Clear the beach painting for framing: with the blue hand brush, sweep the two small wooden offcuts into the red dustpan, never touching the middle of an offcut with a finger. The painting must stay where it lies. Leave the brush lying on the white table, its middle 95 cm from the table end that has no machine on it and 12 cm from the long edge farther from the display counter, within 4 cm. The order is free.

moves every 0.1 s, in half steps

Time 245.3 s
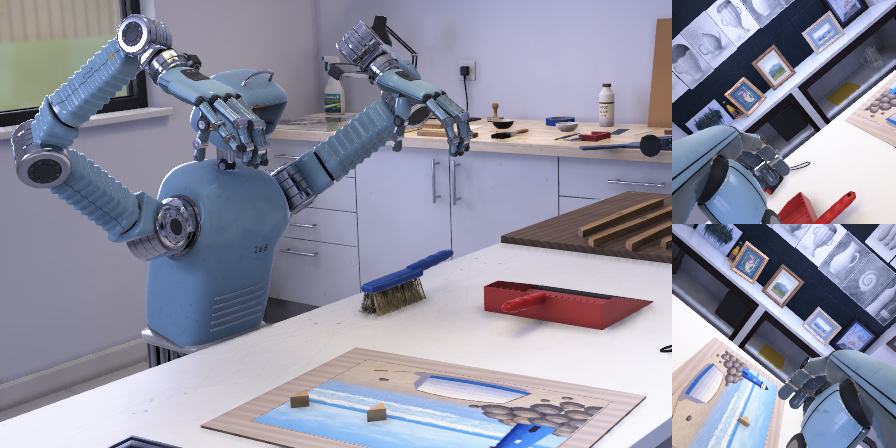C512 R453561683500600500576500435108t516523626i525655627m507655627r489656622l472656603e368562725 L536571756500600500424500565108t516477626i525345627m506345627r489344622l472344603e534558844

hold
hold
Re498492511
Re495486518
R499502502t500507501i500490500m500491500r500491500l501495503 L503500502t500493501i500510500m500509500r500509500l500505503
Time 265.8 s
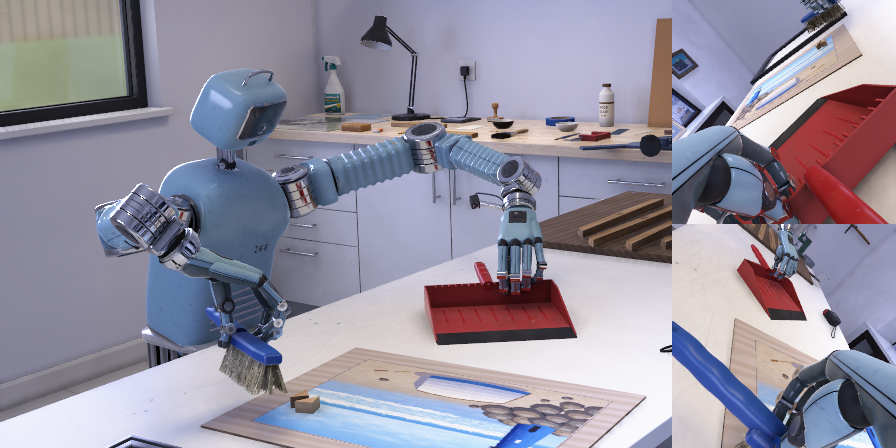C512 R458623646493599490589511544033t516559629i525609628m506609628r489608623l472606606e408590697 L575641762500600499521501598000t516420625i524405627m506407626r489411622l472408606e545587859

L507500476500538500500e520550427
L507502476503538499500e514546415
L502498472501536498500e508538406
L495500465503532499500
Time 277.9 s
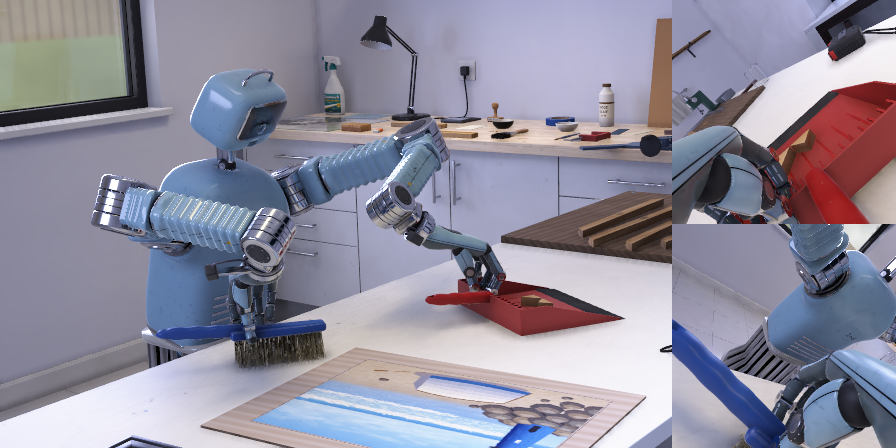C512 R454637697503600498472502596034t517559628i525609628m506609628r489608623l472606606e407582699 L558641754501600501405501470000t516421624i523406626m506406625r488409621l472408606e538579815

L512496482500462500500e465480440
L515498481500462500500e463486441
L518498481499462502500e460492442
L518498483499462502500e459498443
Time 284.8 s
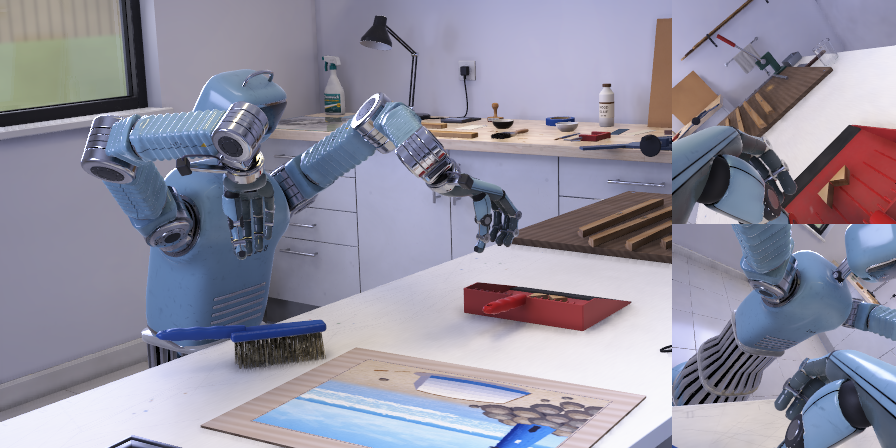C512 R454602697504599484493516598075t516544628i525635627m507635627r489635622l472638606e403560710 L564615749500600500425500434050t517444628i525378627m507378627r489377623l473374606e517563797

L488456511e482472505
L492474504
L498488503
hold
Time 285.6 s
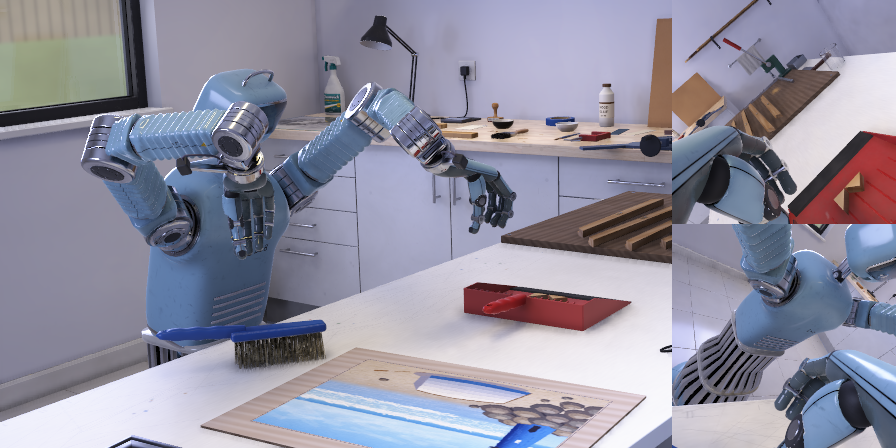C512 R454602697504599484493516598075t516544628i525635627m507635627r489635622l472638606e403560710 L562606751500600500425500434050t517444628i525378627m507378627r489377623l473374606e515559798

hold
hold
hold
hold
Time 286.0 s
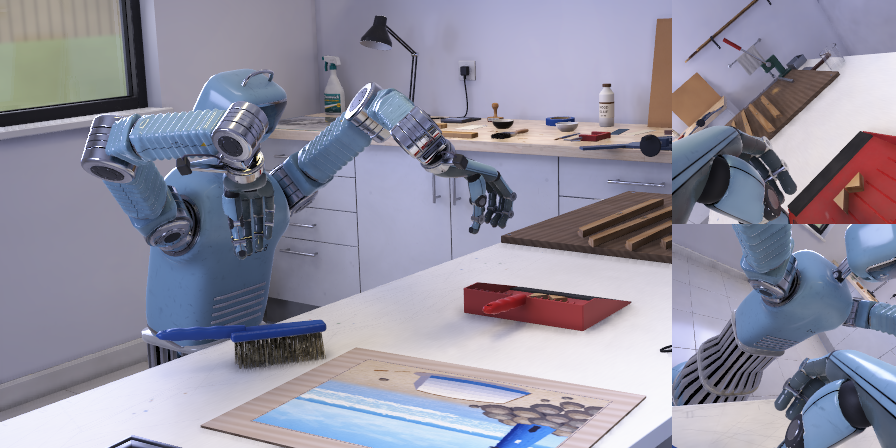C512 R454602697504599484493516598075t516544628i525635627m507635627r489635622l472638606e403560710 L562606751500600500425500434050t517444628i525378627m507378627r489377623l473374606e515559798

done
